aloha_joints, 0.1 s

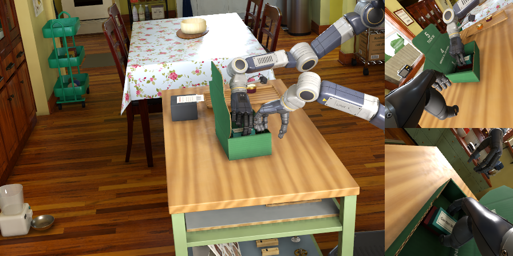R joints -2 61 -37 34 68 -76 -86, 613 19 56, 15 2 -99, -17 98 0, 55, tips 14 11 124, 24 80 125, 7 80 125, -10 42 56, -22 41 51. L joints 60 52 -59 88 76 -75 -38, 538 247 152, 11 -13 -99, -66 73 -17, 52, tips 15 -13 125, 21 -80 125, 4 -80 125, -13 -81 122, -28 -82 109. Torso joints 666. Base. Camera 778 1797 866, 1 -91 -40, -100 2 -7
[1.050, 0.899, -1.032, 1.533, 1.323, -1.310, -0.667, 0.54, 0.015, -0.013, 0.125, 0.021, -0.080, 0.125, 0.004, -0.080, 0.125, -0.013, -0.081, 0.122, -0.028, -0.082, 0.109, -0.028, 1.073, -0.650, 0.595, 1.179, -1.325, -1.506, 0.57, 0.014, 0.011, 0.124, 0.024, 0.080, 0.125, 0.007, 0.080, 0.125, -0.010, 0.042, 0.056, -0.022, 0.041, 0.051, 0.666, 0.000, 0.000, 0.000]

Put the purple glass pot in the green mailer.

[1.050, 0.899, -1.032, 1.533, 1.322, -1.310, -0.667, 0.54, 0.015, -0.013, 0.124, 0.021, -0.080, 0.125, 0.004, -0.080, 0.125, -0.013, -0.081, 0.122, -0.028, -0.082, 0.109, -0.028, 1.075, -0.649, 0.595, 1.179, -1.325, -1.505, 0.57, 0.015, 0.012, 0.124, 0.024, 0.081, 0.125, 0.007, 0.081, 0.125, -0.010, 0.041, 0.062, -0.021, 0.039, 0.056, 0.666, 0.000, 0.000, 0.000]
